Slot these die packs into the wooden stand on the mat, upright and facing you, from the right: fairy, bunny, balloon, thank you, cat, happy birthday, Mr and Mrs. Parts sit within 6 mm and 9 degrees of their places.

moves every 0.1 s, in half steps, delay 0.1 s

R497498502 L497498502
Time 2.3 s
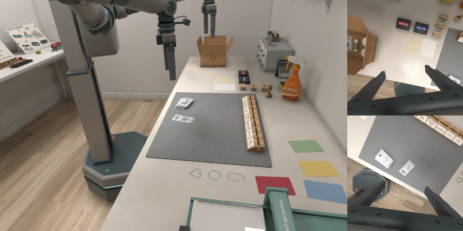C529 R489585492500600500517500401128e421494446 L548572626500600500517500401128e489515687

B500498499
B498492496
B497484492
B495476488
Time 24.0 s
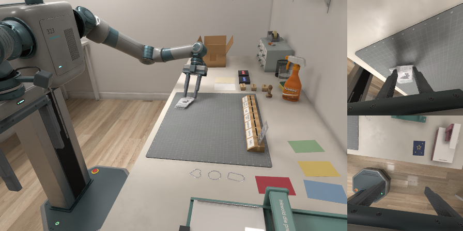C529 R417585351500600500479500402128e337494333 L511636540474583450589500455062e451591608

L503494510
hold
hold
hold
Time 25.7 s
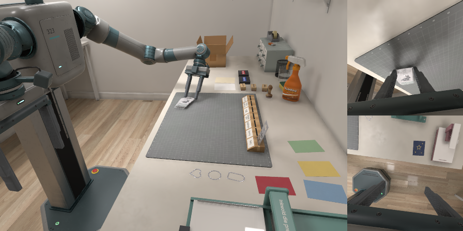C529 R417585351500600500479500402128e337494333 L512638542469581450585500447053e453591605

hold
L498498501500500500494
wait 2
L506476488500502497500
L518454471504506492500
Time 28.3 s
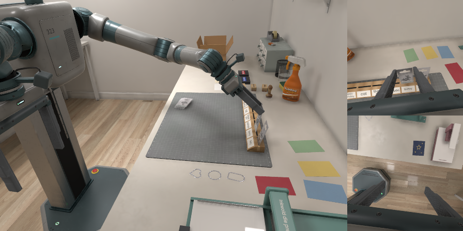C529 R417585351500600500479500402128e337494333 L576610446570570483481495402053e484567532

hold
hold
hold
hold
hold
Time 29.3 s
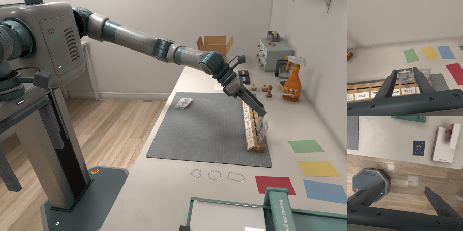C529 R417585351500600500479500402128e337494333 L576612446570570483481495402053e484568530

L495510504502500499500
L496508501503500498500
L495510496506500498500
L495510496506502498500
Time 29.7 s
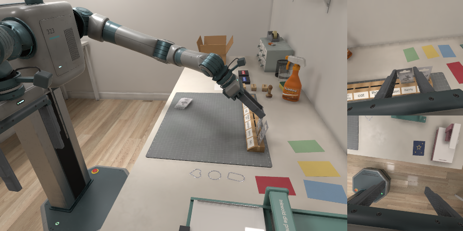C529 R417585351500600500479500402128e337494333 L576615447570570483481496402053e483569530

L495510496506502498500
L494510499504502499500
L496508501504500499500
hold
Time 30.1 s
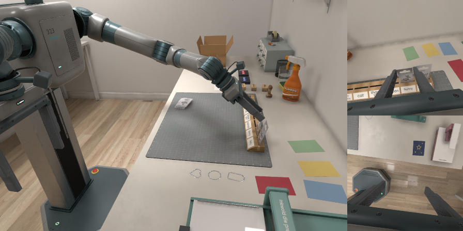C529 R417585351500600500479500402128e337494333 L575617446570569485479499402053e483570528

hold
hold
L498498501500500500510
L498498501500500500506
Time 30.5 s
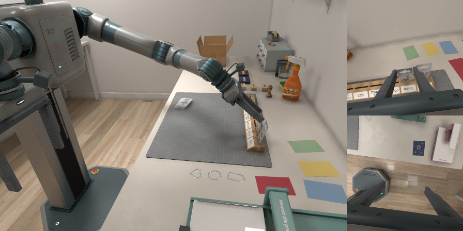C529 R417585351500600500479500402128e337494333 L575617446570570486480500402053e482570528

hold
hold
hold
hold
L471494518e504504528
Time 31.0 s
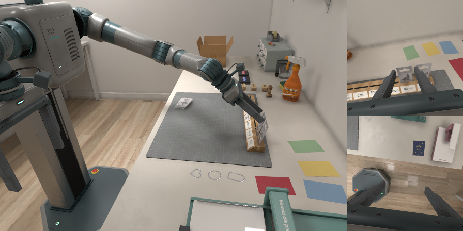C529 R417585351500600500479500402128e337494333 L575617446570570486480501402059e482570528

L441490535497498502500e505514559
L410492567492488516500e503522586
L393494593483474534469e500526594
L389500614477462548500e495524595
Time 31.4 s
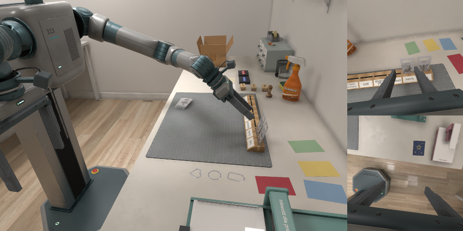C529 R417585351500600501479500402128e337494333 L565617453568573486484497401058e483572537

L391506623474454558500
L399508624471450563500
L403512623469448567500
L408514622469448567500
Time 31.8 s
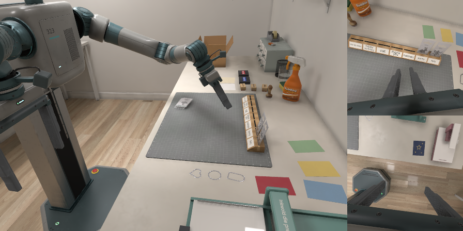C529 R417585351500600500479500402128e337494333 L545618476540591487520478404028e480578558

L412514622470446569500e471530586
L414516620470446569500e466530590
L416518621469448567500
L418522622469450567500e447532605
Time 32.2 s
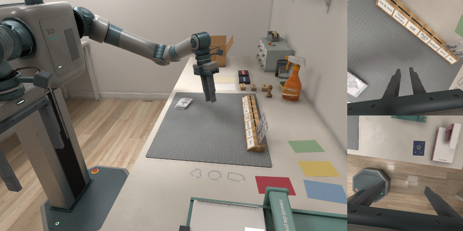C529 R417585351500600500479500402128e337494333 L532621494511597479553476419028e476583570

L417524625469450565500e441520619
L417528628471452561500e431518622
L419532627475456555500
L425536619479466544500
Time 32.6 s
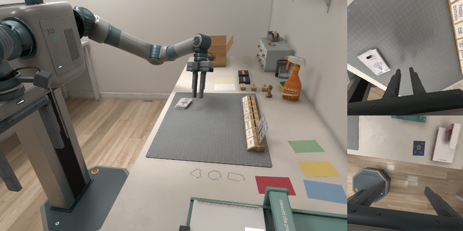C529 R417585351500600500479500402128e337494333 L517625515484590460581489442028e466587590

L434540604486476531500
L453540577491488517500
L470536546
L486522521
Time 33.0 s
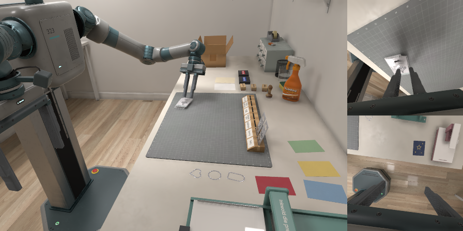C529 R417585351500600500479500402128e337494333 L507633533475583450589499455028e451592608

L495510509501500502500
hold
L497500502
hold
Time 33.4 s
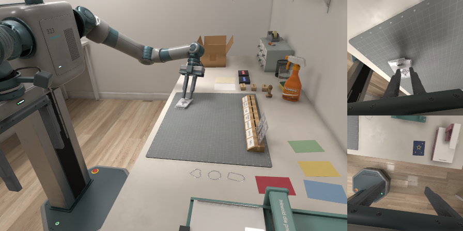C529 R417585351500600500479500402128e337494333 L506635534474583450589500455028e450592608

hold
L497506500500498500500
L496514501500494500500
L499514506
L504508515
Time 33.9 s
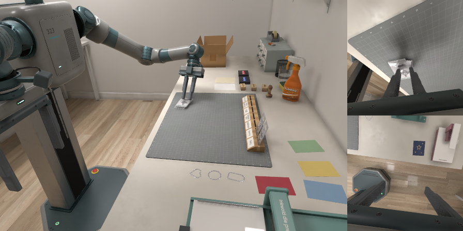C529 R417585351500600500479500402128e337494333 L506636534475583450590501456028e449592608

L508502519
L509500521
L509500521
L509500521
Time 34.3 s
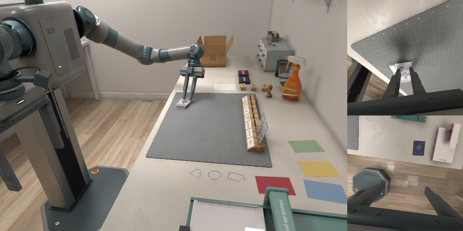C529 R417585351500600500479500402128e337494333 L507637537475583449590501457028e449592609

L509500521
L509500521
L506492518
L503484513500500500536
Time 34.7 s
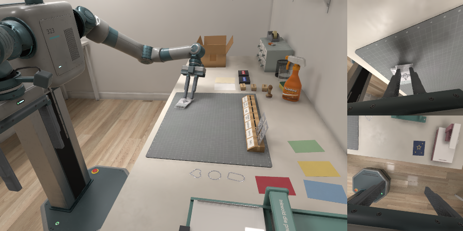C529 R417585351500600500479500402128e337494333 L509637540475583449590500457028e449591610

L503484513
L504490512
L503494510
hold
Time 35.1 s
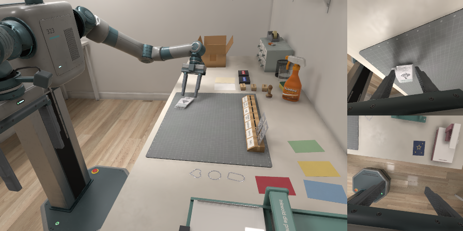C529 R417585351500600500479500402128e337494333 L510635542475583449590501457064e449590611

hold
hold
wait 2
L500506500497504500500
L499512498494508502500
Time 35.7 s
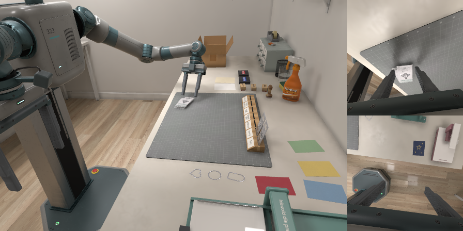C529 R417585351500600500479500402128e337494333 L510635543475582449590500457064e449590611

L499514498494508502500
L498514501
L498508501
hold
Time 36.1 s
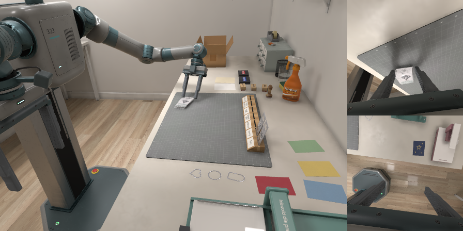C529 R417585351500600500479500402128e337494333 L510638543472581448589500453064e450590609

hold
L498500501500500500496
hold
L498498501500500500489
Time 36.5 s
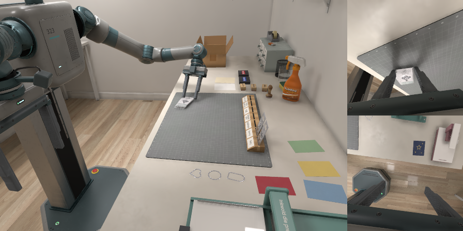C529 R417585351500600500479500402128e337494333 L510638543472581448589500453060e450591609

hold
L497498500500500500494
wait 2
L498498501
hold
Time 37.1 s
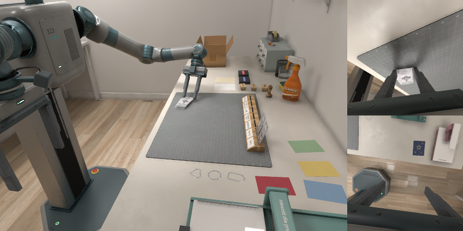C529 R417585351500600500479500402128e337494333 L510638542472581448589500453053e450591609

hold
L508478491502502496500
L520456477504506492500
L541434448508516478500
L561424422514524466500
